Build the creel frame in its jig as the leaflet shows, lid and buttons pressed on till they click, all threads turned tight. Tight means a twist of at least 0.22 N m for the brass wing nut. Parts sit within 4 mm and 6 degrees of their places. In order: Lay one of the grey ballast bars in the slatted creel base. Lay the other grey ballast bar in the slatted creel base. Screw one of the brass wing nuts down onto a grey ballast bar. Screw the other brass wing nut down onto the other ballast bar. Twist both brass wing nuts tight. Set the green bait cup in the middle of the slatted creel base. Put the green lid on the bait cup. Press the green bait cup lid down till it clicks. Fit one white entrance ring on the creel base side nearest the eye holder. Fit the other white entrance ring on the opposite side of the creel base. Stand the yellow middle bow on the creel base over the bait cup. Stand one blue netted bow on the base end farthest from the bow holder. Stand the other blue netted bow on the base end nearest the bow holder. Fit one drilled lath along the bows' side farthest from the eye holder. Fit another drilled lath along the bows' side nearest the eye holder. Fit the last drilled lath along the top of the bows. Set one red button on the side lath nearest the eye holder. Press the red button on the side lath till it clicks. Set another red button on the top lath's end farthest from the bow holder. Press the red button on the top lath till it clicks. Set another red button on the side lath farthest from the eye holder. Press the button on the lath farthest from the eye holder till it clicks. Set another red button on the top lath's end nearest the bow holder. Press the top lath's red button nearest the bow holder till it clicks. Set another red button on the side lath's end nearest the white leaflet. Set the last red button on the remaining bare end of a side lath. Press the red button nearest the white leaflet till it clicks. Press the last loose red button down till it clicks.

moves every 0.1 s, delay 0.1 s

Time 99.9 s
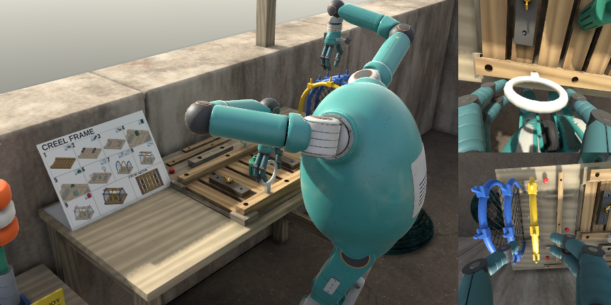C526 R608654778500600500430499428049t500466645i512532646m488532647e662613729 L533707635503600503562496578085t500557645i512449646m488461646e480634580

Li500507500
Lm500499500
L500500500
R500501500t500502500i500498500m500497500 Lt500495500
R500508499t500505500i500495500m500495500 Lt500498500i500503500
R501518498m500495500 L500501500t500501500i500499500
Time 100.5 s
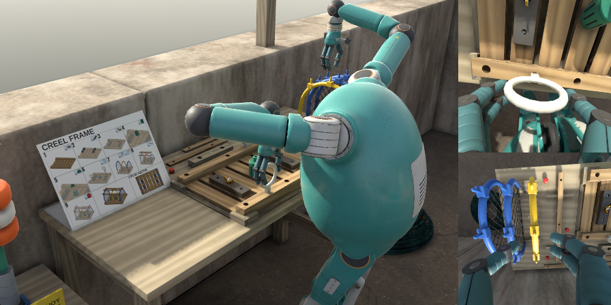C526 R608654778500600500430499428048t500467645i512532646m488532647e662613729 L533708635503600503562496579085t500557645i512449646m488460646e480635580

R502523499t500504500i500495500m500495500 Lt500502500i500498500m500498500
R501525500t500504500i500495500m500495500 L500499500t500503500i500497500m500496500
R500526500t500504500i500495500m500495500 L500497500t500504500i500496500m500495500
R500525500t500504500i500495500m500495500 L500495500t500507500i500491500m500483500
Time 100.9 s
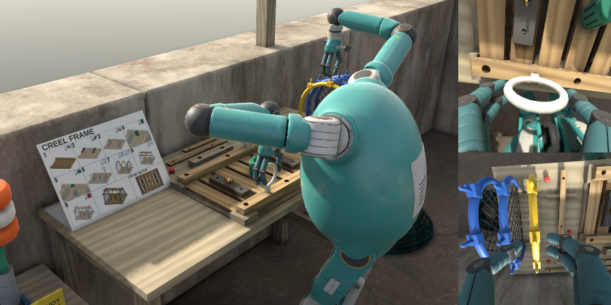C526 R608663778500600500430500428037t500472645i512526646m488526647e663613728 L533708635503600503562496579089t500559645i512447646m488458646e480635580

R500521499t500504500i500495500m500495500 L500490500t500507500i500490500m500480500
R500515500t500504500i500495500m500495500 L500483500t500503501i500494501
R500507500t500504500i500495500m500495500 L500476500i500498500e502481497
Rt500504500i500495500m500495500 L500472500t500498500e503478496
